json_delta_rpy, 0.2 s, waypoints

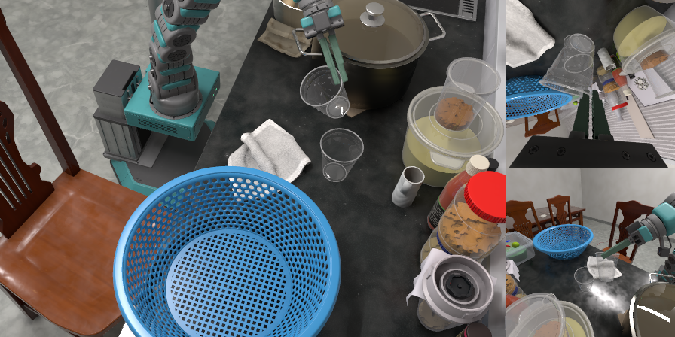R 598 -314 1030, 53 -59 -61, 85 36 38, 4. Camera 633 -1111 1778, -15 56 -81, 96 29 2

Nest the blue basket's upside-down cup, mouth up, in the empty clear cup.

{"arm": {"position": {"x": 7.6, "y": -3.6, "z": 9.4}, "rotation": {"roll": -5.1, "pitch": 3.6, "yaw": 5.9}, "grip": 0.07}}
